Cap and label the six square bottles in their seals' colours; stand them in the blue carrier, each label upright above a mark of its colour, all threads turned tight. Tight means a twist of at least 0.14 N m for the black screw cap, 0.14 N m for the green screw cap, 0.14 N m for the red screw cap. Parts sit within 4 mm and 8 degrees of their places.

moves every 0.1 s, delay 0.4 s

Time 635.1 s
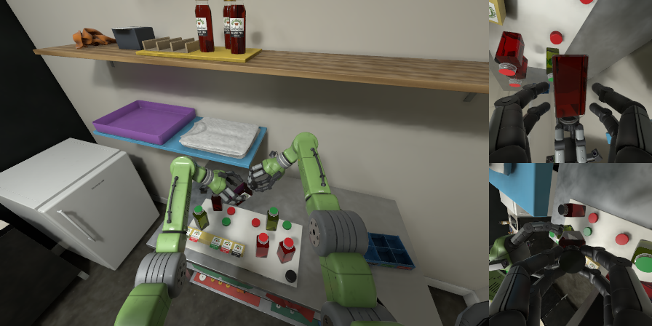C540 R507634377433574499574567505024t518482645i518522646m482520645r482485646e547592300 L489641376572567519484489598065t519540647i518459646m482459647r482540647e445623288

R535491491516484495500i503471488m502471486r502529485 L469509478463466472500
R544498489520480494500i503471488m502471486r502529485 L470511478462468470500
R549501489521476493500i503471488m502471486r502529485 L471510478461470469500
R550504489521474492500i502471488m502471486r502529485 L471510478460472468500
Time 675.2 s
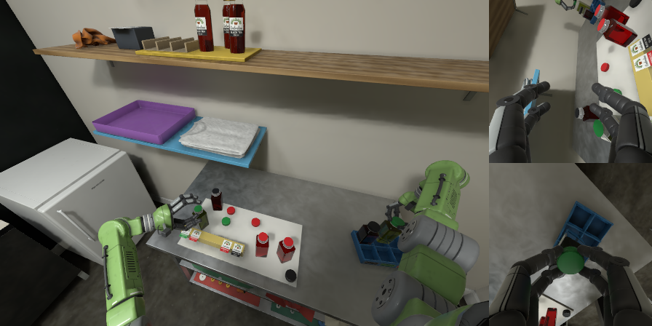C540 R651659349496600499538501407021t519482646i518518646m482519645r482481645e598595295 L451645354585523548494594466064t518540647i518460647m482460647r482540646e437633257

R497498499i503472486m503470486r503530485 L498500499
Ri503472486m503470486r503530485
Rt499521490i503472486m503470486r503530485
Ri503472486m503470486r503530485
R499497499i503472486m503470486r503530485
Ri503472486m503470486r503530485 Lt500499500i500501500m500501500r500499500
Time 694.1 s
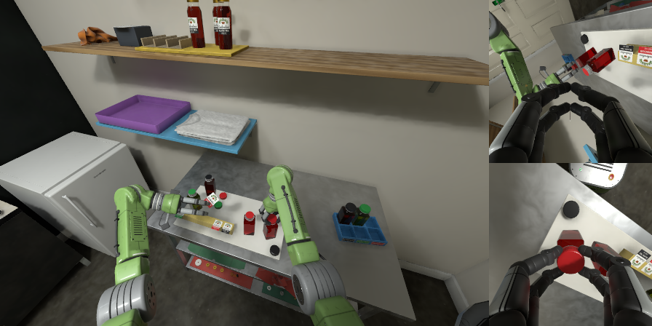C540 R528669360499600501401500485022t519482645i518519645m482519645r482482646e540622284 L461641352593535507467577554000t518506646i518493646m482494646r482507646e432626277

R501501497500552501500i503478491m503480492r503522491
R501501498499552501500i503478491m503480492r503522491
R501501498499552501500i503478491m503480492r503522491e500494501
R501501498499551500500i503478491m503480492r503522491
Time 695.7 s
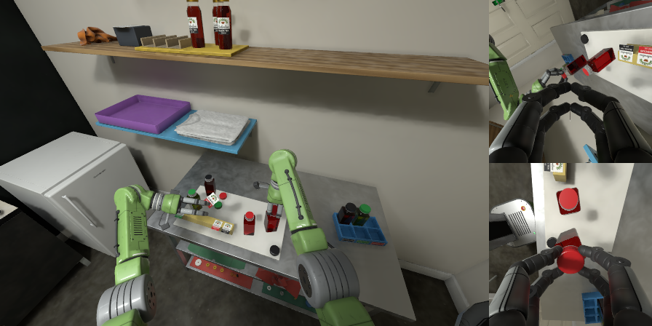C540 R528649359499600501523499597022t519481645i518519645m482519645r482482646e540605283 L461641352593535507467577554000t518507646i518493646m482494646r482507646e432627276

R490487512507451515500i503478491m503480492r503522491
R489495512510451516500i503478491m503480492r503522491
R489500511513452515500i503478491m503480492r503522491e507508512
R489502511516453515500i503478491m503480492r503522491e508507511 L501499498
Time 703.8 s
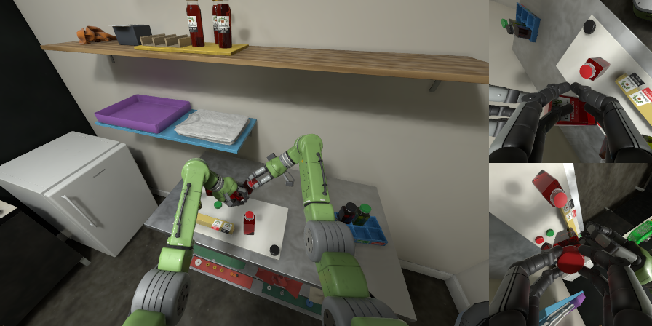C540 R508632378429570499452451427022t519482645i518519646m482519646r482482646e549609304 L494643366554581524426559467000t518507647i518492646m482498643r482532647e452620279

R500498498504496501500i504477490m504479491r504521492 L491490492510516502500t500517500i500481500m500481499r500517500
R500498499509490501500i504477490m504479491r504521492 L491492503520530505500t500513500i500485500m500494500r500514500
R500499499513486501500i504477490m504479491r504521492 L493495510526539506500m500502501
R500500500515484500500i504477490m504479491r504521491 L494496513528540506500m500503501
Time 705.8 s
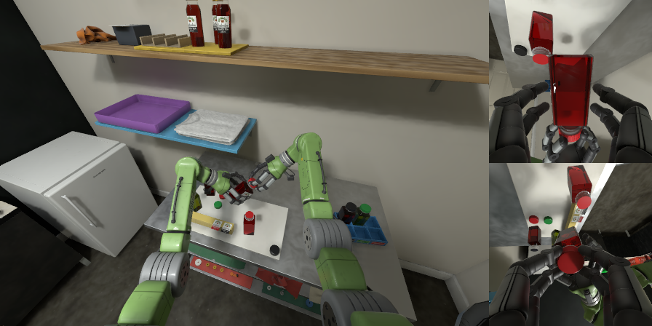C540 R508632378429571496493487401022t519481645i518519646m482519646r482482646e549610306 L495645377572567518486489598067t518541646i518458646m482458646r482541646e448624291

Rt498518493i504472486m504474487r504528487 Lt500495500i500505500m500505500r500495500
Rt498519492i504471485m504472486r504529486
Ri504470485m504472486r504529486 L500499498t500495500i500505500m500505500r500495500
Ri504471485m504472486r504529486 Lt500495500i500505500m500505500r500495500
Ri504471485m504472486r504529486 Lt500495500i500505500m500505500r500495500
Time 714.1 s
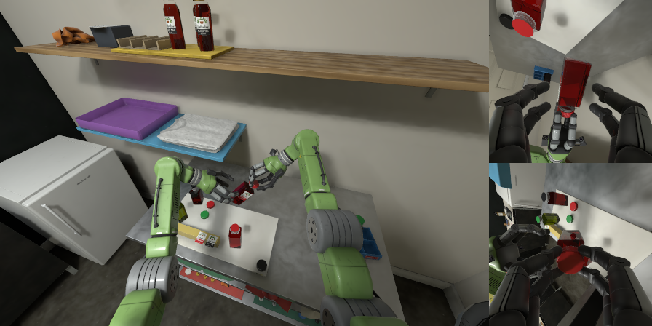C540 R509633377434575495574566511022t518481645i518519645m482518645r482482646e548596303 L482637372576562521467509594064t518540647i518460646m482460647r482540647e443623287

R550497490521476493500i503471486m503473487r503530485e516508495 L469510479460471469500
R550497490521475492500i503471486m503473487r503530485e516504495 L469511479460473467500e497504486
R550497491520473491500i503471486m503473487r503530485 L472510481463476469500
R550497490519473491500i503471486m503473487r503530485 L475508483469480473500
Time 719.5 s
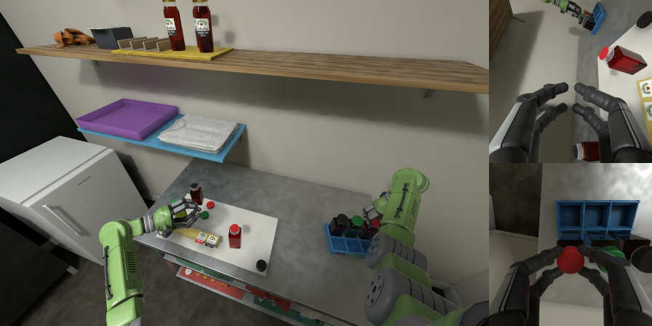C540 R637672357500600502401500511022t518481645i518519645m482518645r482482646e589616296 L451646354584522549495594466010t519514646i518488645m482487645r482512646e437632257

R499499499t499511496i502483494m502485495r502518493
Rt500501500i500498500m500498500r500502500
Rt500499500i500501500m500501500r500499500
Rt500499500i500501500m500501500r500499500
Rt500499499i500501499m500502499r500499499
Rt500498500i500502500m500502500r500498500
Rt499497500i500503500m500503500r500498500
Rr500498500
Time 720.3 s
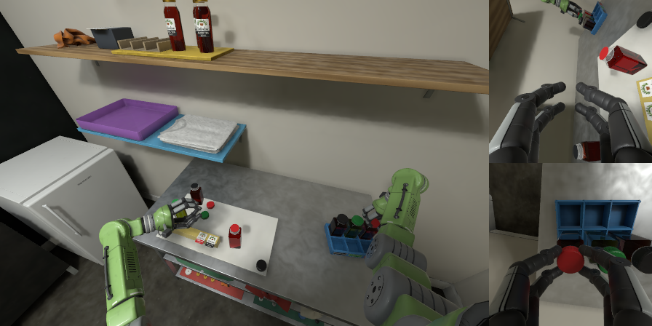C540 R637672357500600502401500511025t519479646i518521646m482520646r482480647e589616296 L451646354585522549495594466014t519515647i518485646m482484647r482515646e437632257

Ri500502500
hold
R499495499i500499500
R499488499t500501500i500499500
R499479499m500499500
R499471499m500499500
R499471498t500499500i500501500m500501500r500498500
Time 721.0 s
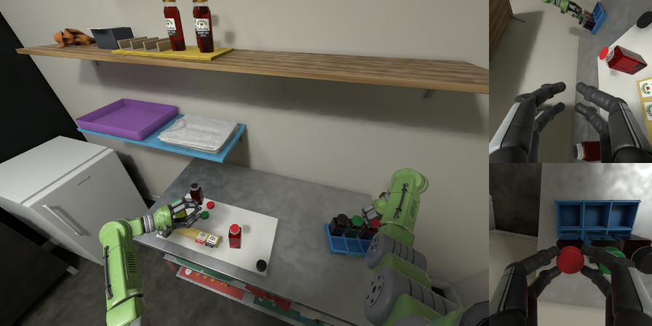C540 R637672357500600502401500511032t518476646i518524646m482523646r482477646e589616296 L451646354585522549495594466014t519515647i518485646m482484647r482515646e437632257

R499477498t500498501i500502501m500502501r500497501
R499486498m500503501r500497500
Rt500498501
Ri500501500
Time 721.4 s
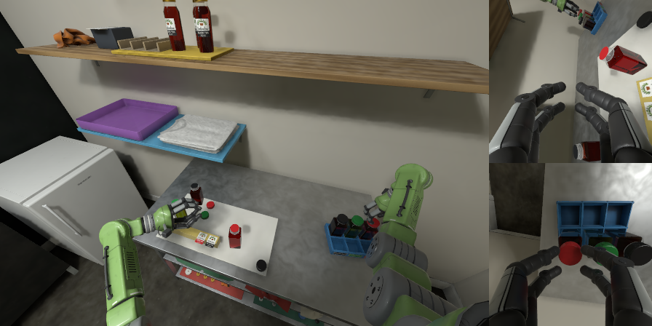C540 R637665357500600502401500511031t518477646i518523646m482523646r482477646e589615296 L451646354585522549495594466014t519515647i518485646m482484647r482515646e437632257

hold
hold
B501502501
R499498499 B503510504
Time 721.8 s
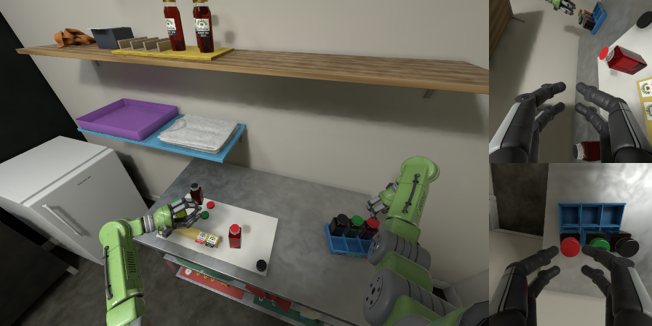C540 R637658357500600502401500511035t518475647i518525647m482525646r482474646e590613297 L451646354585522549495594466014t519515647i518485646m482484647r482515646e437632257

B506523509
B510536515
B512547519
B514556523
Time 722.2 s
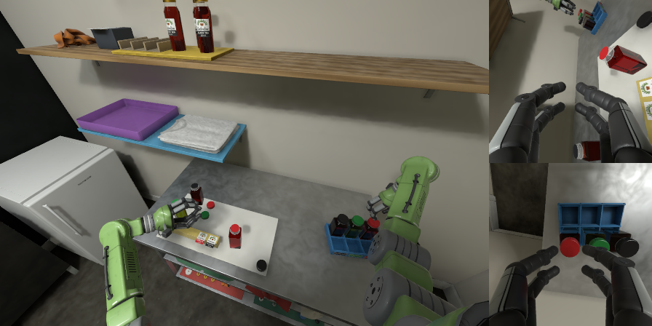C540 R637659357500600502401500511036t518474647i518526647m482526647r482474646e590613297 L451646354584522549495594466014t519515647i518485646m482484647r482515646e437632257

B515562525
B516564526
B516563525
B515558524
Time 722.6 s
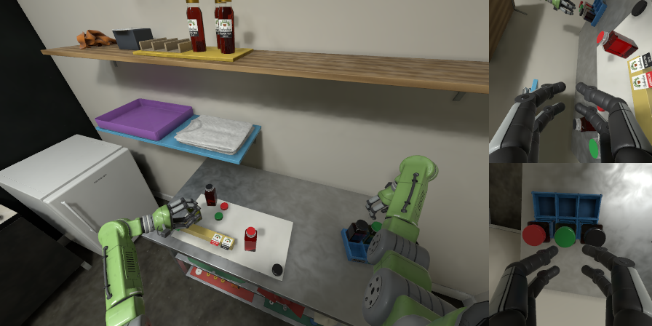C540 R635659358500600502401500511036t518474647i518526647m482526647r482474646e591613296 L449646354584522549495594466014t519515647i518485646m482484647r482515646e438632257

B513552522
B510543518
B508532513
L503498498 B505519508
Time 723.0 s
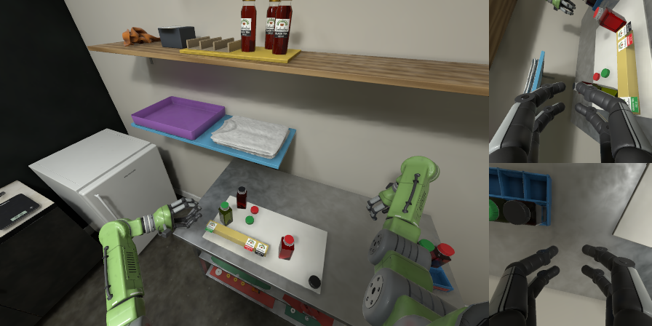C540 R638658357500600502401500511036t518474647i518526647m482526647r482474646e591613297 L451646354585522549495594466014t519515647i518485646m482484647r482515646e438632256

hold
hold
hold
hold
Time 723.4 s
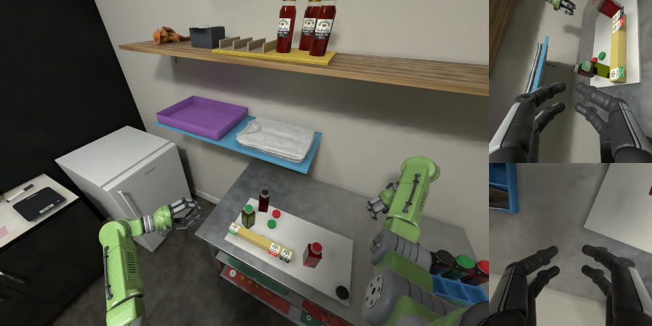C540 R638658357501600502401501511036t518474647i518526647m482526647r482474646e593613296 L452646354585521549496594466014t519515647i518485646m482484647r482515646e440632256

hold
hold
hold
hold
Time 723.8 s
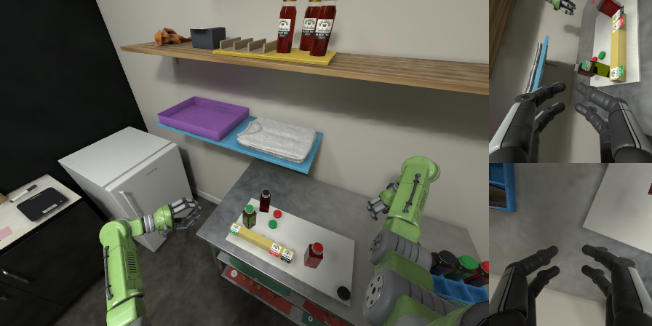C540 R637659357500600502401499511036t518474647i518526647m482526647r482474646e589613297 L451646354584522549495594466014t519515647i518485646m482484647r482515646e436632257

hold
hold
R491502500t500498500i500502500m500502500r500499500 L504503497500501500500
R479505502500501500500t500495500i500505500m500505500r500495500 L506508496501502500500
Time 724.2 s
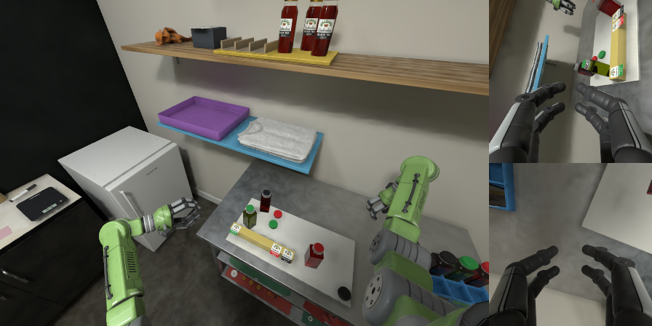C540 R637658357500600502401500511036t518474647i518526647m482526647r482474646e591613297 L451646354585522549495594466014t519515647i518485646m482484647r482515646e438632257

R464510504m500505500 L509513495502504500500
R453512505500501500500 L511516494502505500500
R445516506499502500500 L515520492502505500500
R442517507 L519522491502506500500
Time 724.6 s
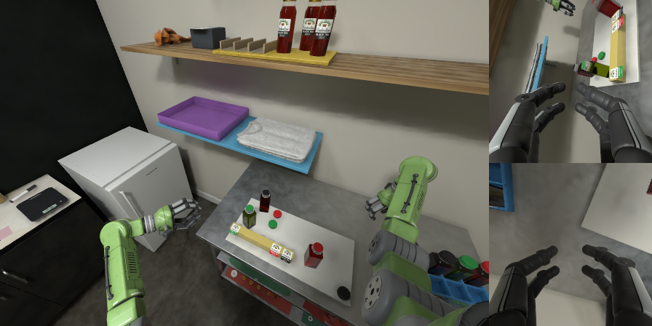C540 R635659357500600502401500511038t518473647i518527647m482527647r482473646e589613297 L452647354585522548495594466015t519515647i518485646m482484647r482515646e437632257

R441518507500502501500 L522525490503507500500
R441519507500502501500 L523526489504508499500
R441519507500502501500 L524528489504507499500
R441518507500502501500 L524528489503507499500
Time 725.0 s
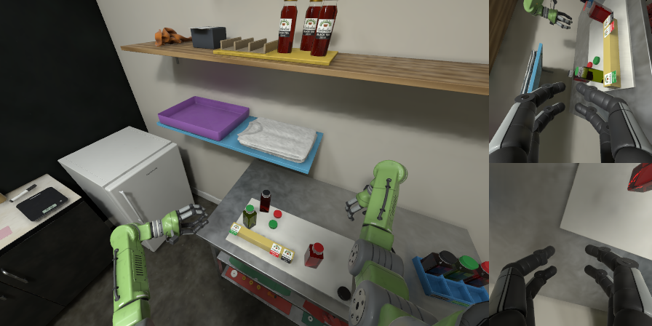C540 R616665360501600501401500513045t518469647i518531647m482531647r482469646e579622295 L458654351588521543492595470015t519515647i518485646m482484647r482515646e439634256

R442517507499502501500 L523528489503507499500
R441518507499502501500 L523527489504507498500
R441518507500502500500 L523526490504507498500
R442519506500502500500 L521524491504506498500
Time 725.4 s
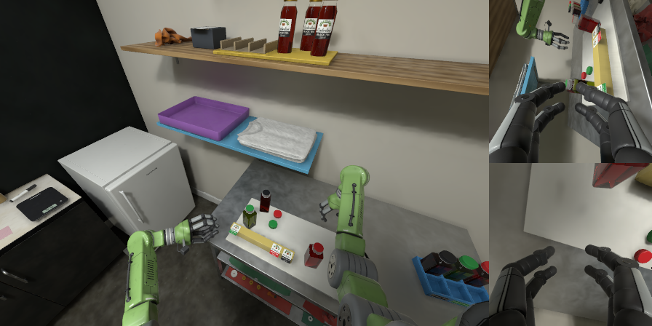C540 R591673364500600501401500516046t518469647i518531647m482531647r482469646e566629293 L468666347592518534490596476015t519515647i518485646m482484647r482515646e440637256

R442518507500502501500 L518520492503505499500
R442517507500502501500 L515517492502504499500
R444516507500502501500 L512513494502503499500
R449515505 L509511495502502499500
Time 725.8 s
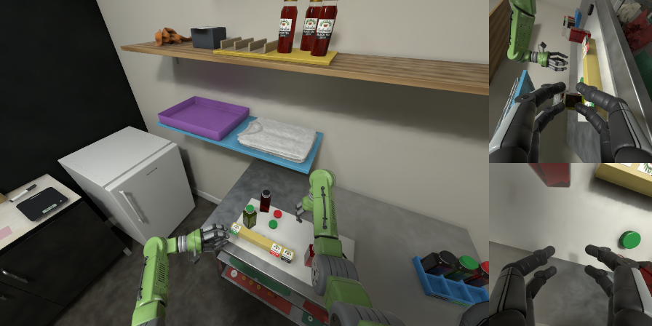C540 R567681367501600501402500519046t518469647i518531647m482531647r482469646e555632292 L478677343596513525491598482015t519515647i518485646m482484647r482515646e441640258

R461511504501501500500 L505505497
R474508502501501500500
R487503501
hold
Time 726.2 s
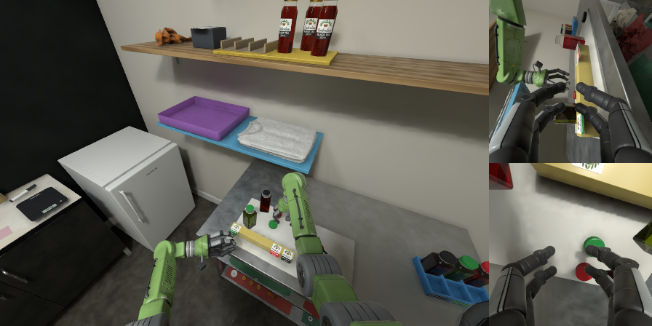C540 R543689370500600499402500522046t518469647i518531647m482531647r482469646e546632293 L485684340597510520492599486015t519515647i518485646m482484647r482515646e442641261

hold
hold
hold
hold
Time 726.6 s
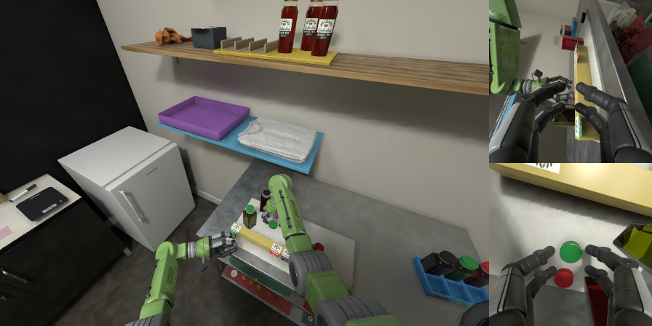C540 R533692372501600500403501523046t518469647i518531647m482531647r482469646e541631294 L486685340597510520492599486015t519515647i518485646m482484647r482515646e442642261

R501500499
hold
hold
hold
R500507499 L496507505
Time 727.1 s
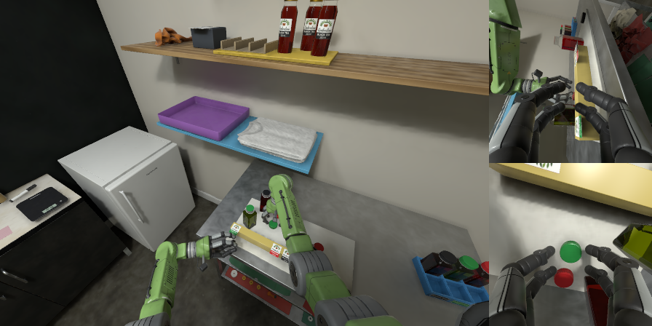C540 R534692372500600500403500523046t518469647i518531647m482531647r482469646e541631294 L485685340597510520492599486015t519515647i518485646m482484647r482515646e442642261

R500515499 L492514512
R499519500 L491517519500501500500
R500516500 L495515521
R500509500 L501508519
L505502514
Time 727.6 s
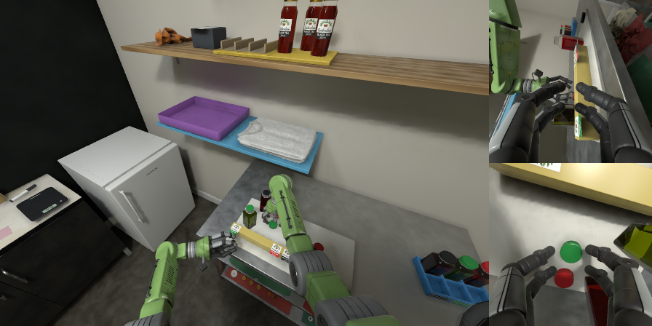C540 R534694372500600500403500523046t518469647i518531647m482531647r482469646e541632295 L484687341598510520493599486015t519515647i518485646m482484647r482515646e440641266

L505499506
R501499498500500501500 L503498501
hold
hold
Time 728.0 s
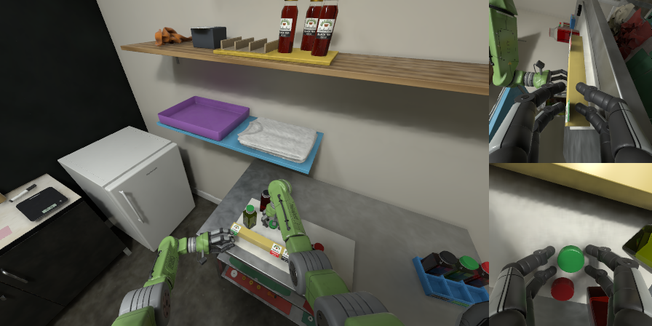C540 R534700371500600500403500523046t518469647i518531647m482531647r482469646e541632294 L483692348598509519493599486015t519515647i518485646m482484647r482515646e438638277

Rt500503500i500497500m500497500r500502500 Lt500497500i500502500m500503500r500498500
Rt500505500i500495500m500495500r500505500 Lt500495500i500505500m500505500r500495500
Rt500506500 Lt500495500m500505500
R500499498t500506500i500495500m500495500r500505500 Lt500495500i500505500m500505500r500495500
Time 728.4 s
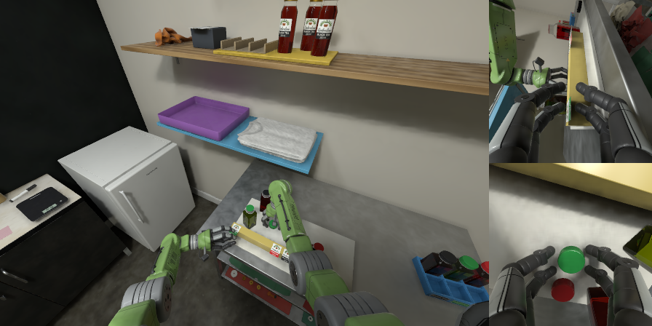C540 R534700372499600500403499523045t518469647i518530647m482531646r482469646e541632295 L484692351598510519492599486015t519515647i518485646m482484647r482515646e438638280

Rt500506500i500495500m500495500r500504500 Lt500495500i500505500m500505500r500495500
Rt500506500i500495500m500495500r500504500 Lt500495500i500505500m500505500r500495500
Rt500506500i500495500m500495500r500504500 Lt500496500i500505500m500505500r500495500
Rt500500499i500498500m500501500r500504500 Lt500496498i500506497m500506497r500494497
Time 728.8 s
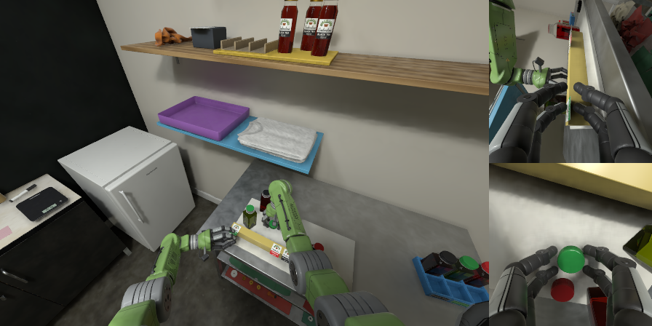C540 R534700372499600500403500523037t518474647i518527646m482527646r482473646e541632295 L484692350598510519492599486007t519511647i518488647m482488647r482512647e438638279

Rt500500499i500501500m500501500r500504500 Lt500491495i500514493m500514493r500487493
Rt500505499i500495499m500495499 Lt500497498i500505497m500506497r500495497
Rt500512496i500485495m500484495r500511496 Li500504498m500505498r500496498
Rt500515495i500480493m500480493r500516494 Lt500498499i500503498
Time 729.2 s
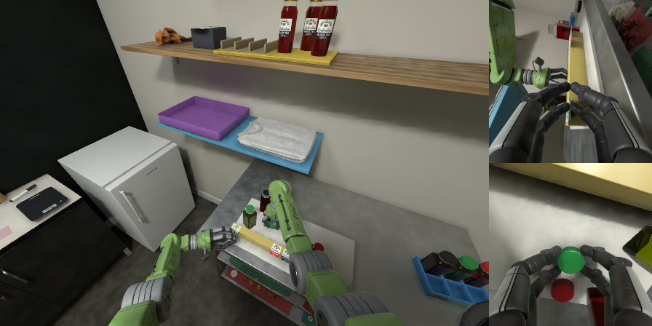C540 R534700372499600500403499523027t518480647i518522647m482522647r482477646e541632295 L484692350598510519492599486000t519506647i518492647m482492647r482507647e438638279

R500498499r500516494
R500490499i500484494 L499493498
R500479499 L497485496501500500500
R500467499e500498501 L493476496505502502500
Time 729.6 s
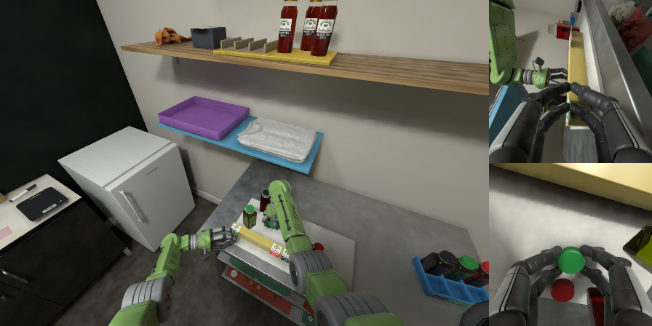C540 R534700372499600500403499523024t518481647i518521647m482521647r482479646e541632295 L484692351598510519492599486000t519506646i518493646m482493647r482507646e437638279

R499457499i500484494m500481493r500514495e499496505 L488469498509504504500t500498499
R496450499500497500500t499514495i500482493m500479492r500517494e497493509 L483461500514506506500
R492447501499493500500t499516493i500479491m500477490r500520492e495487513 L479456501518508508500
R483452504499486500500t499517493i500478491m500476490r500521491e491481515 L478453502519509509500e496494502
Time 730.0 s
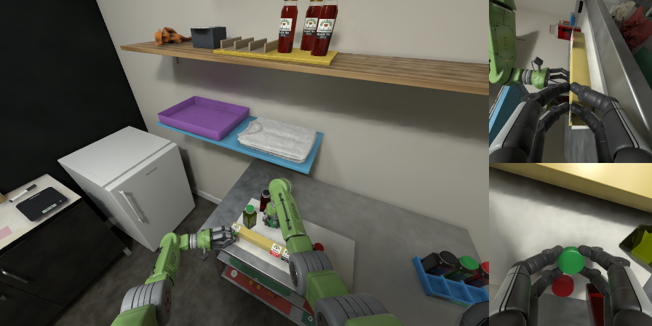C540 R533694371499600500403499523020t519482646i518518646m482520646r482482645e541632294 L483688349598511519492599487000t519506646i518493646m482493647r482507646e438639274

R472458506499478500500e493487511 L477452503520509509500e493486506
R461468506499470499500e480479517 L477452502520509509500e495489507
R455475508499464499500t499515494i500480492m500479492r500519492e486485511 L478452501520509509500e492482509
R452483508499463500500t499517493i500478491m500477491r500521491e476477516 L479455501519508509500e495487508
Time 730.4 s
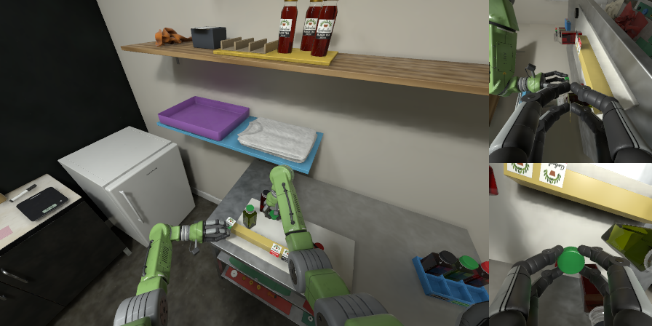C540 R532677372499600501402499518020t519483646i518519646m482520646r482481646e540630296 L477675350598516514483598506000t519506646i518493646m482493647r482507646e437637272

R455490507499464500500e486486509 L482460500516507508500e492482509
R464492506500471500500e481483511 L487468501512506506500
R475495503500480500500e486488508 L492479500508504504500
R488496501501490501500e493491505 L496488500505502502500
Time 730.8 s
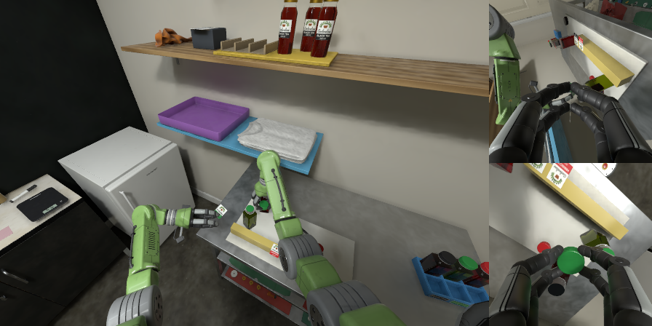C540 R517663375500600500402500478020t519483646i518519646m482520646r482481646e533623302 L467656351596527509472589535000t519506646i518493646m482493647r482507646e435632273

R497499499501496501500t499514495i501481493m501480493r501518493
Rt499512496i501485495m501484495r501514495
Ri501485495r501514495
Rm501483494r501514495
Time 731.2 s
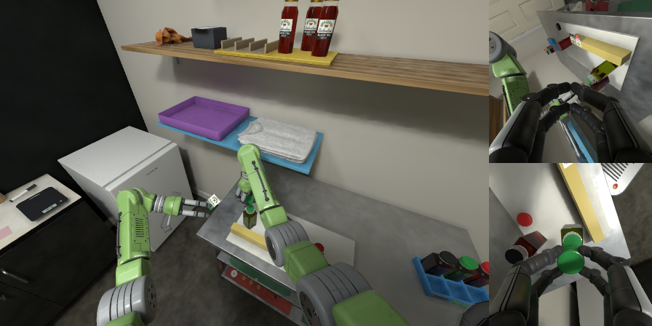C540 R502660378501600499420500440020t519483646i518519646m482520646r482481646e525616307 L461643351594535507467578553000t519506646i518493646m482493647r482507646e433626275

Ri501484494m501483493r501514494
hold
Ri501484494m501483494r501515495 L502499498
hold
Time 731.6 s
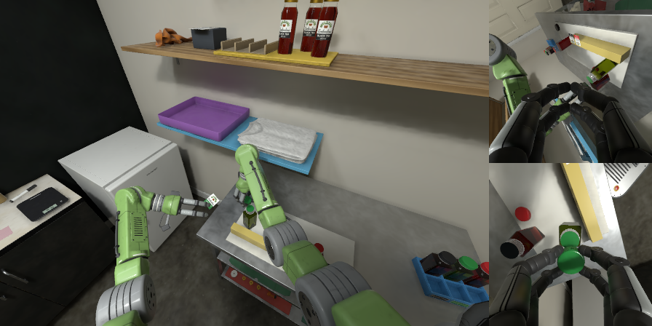C540 R500660378500600500422500437021t519483646i518519646m482520646r482481646e525616307 L461642352593535507467577555000t519506646i518493646m482493647r482507646e432626276

hold
L501499499
Ri501484494m501483494r501515494
R504502496i501484494m501483494r501515494
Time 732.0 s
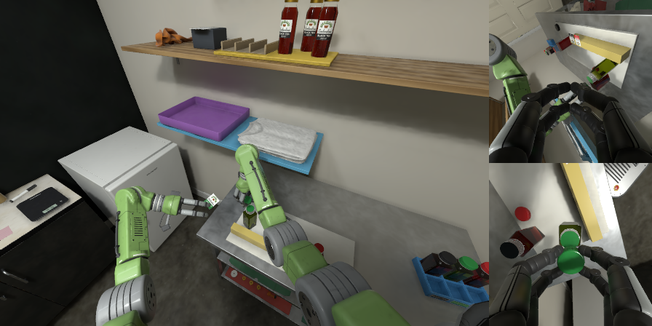C540 R501660378500600500422500437021t519482647i518519646m482520646r482481645e525616307 L461642351593535507467577554000t519506646i518493646m482493647r482507646e433626276

R508508491i501484494m501483494r501515494
R510513488i501484494m501483494r501515495
R510515489i501484494m501483494r501515495
R508514492i502484494m502483494r502515495
R504514495i502484494m502483494r502515495
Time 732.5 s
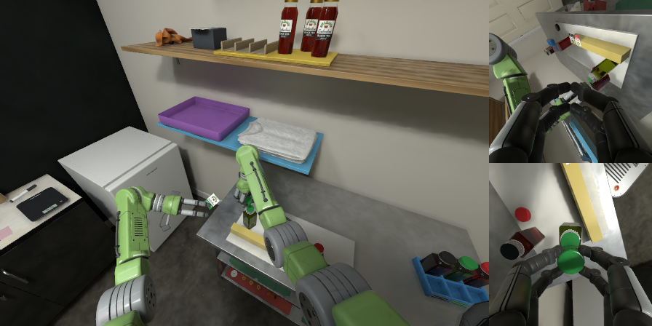C540 R501661377500600500422500437021t519482647i518519646m482520646r482481646e525617306 L461642351593535507467577555000t519506646i518493646m482493647r482507646e433626275

R501511498500504500500i502484494m502483494r502515495
R500507499500511500500i502484494m502483494r502515494
R501502499500523500500t499513495i502483494m502482494r502516494
R501502498500538500500t499515494i502481493m502480492r502518493
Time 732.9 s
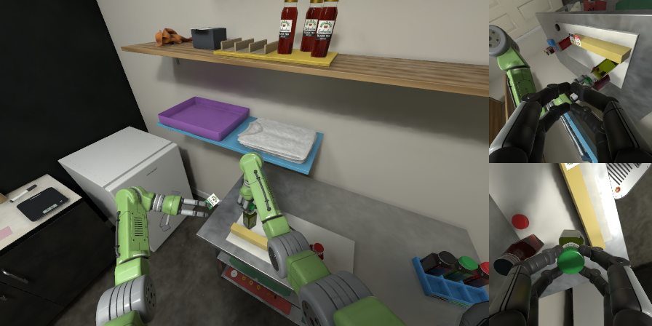C540 R504667374500600500422500437021t519482647i518519646m482520646r482481646e527622302 L461642351593535507467577555000t519506646i518493646m482493647r482507646e432626276

R502502498500548500500t499516493i502478491m502477490r502521491 Li500503499
R502502497500552500500t499517493i502477491m502476490r502522491
R501501498500552500500i502477490m502476490r502522491
R501501498500552500500i502477490m502476490r502521491
